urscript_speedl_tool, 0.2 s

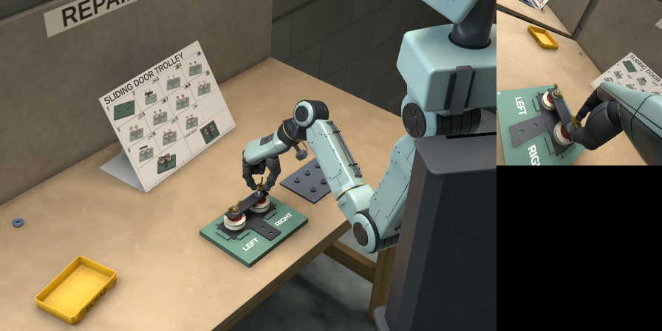R 46 1281 1549, 0 100 0, -99 0 15, 5, tips 19 38 148, 22 71 150, 8 52 79, -13 49 71. Base. Camera 1390, 1 62 79, 100 -1 0

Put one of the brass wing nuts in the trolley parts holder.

speedl(in_tool([-0.080, -0.084, -0.056, 0.00, 0.01, 0.10]), a=5)
rq_move(255)
set_thumb([0.000, 0.000, 0.000])
set_index([0.000, 0.000, 0.000])
set_middle([0.000, 0.003, -0.005])
set_ring([0.000, 0.003, -0.005])
set_base([0.000, 0.000, 0.00])
